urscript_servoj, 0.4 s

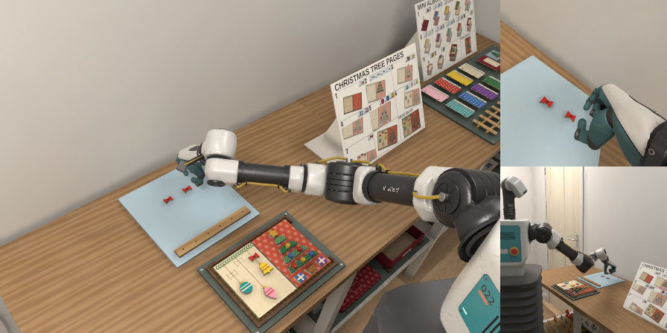R joints 15 47 69 18 -64 51, 436 -662 47, -1 1 -100, 51 -86 -1, 9, tips 17 30 106, 17 64 108, 7 43 74, -10 40 66, -21 39 60. Torso joints 365. Base. Camera 530 229 1008, -20 -68 -71, -98 19 9
servoj([0.2591, 0.8275, 1.2081, 0.3182, -1.1163, 0.8906])
rq_move(230)
set_thumb([0.017, 0.030, 0.106])
set_index([0.017, 0.064, 0.108])
set_middle([0.007, 0.043, 0.074])
set_ring([-0.010, 0.040, 0.066])
set_little([-0.021, 0.039, 0.060])
set_torso([0.365])
set_base([0.000, 0.000, 0.0000])

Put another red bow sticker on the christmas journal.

servoj([0.2686, 0.7997, 1.1651, 0.2835, -1.0736, 0.8852])
set_thumb([0.017, 0.029, 0.106])
set_ring([-0.010, 0.040, 0.065])
